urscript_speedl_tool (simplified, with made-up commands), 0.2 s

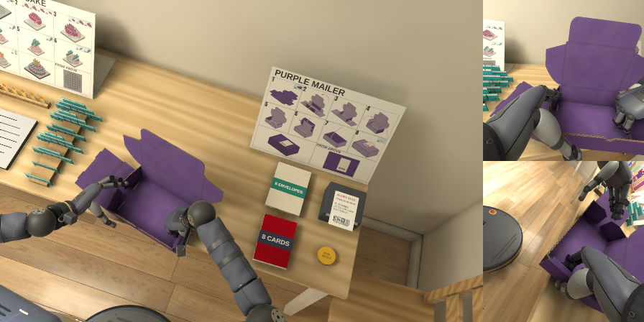R -67 1247 358, 23 97 -10, -89 25 38, 9, tips 15 34 124, 23 57 124, 6 58 124, -10 42 59, -21 41 53. L -260 1183 430, 72 70 0, -15 16 -98, 96, tips 15 16 120, 21 -109 123, 4 -110 123, -13 -112 119, -28 -108 100. Base. Camera 1265, 8 89 44, 100 -9 0

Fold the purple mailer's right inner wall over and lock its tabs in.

right: speedl(in_tool([0.000, 0.000, 0.000, 0.00, 0.00, 0.00]), a=5)
right: rq_move(255)
right: set_thumb([0.000, 0.000, 0.000])
right: set_index([0.000, 0.000, 0.000])
right: set_middle([0.000, 0.000, 0.000])
right: set_ring([0.000, 0.000, 0.000])
right: set_little([0.001, 0.005, -0.005])
left: speedl(in_tool([0.023, -0.049, -0.018, -0.32, -0.05, -0.05]), a=5)
left: rq_move(0)
left: set_thumb([0.000, 0.006, -0.003])
left: set_index([0.000, -0.017, -0.009])
left: set_middle([0.000, -0.008, -0.004])
left: set_ring([0.000, -0.006, -0.004])
left: set_little([0.000, 0.000, 0.000])
set_base([0.000, 0.000, 0.00])
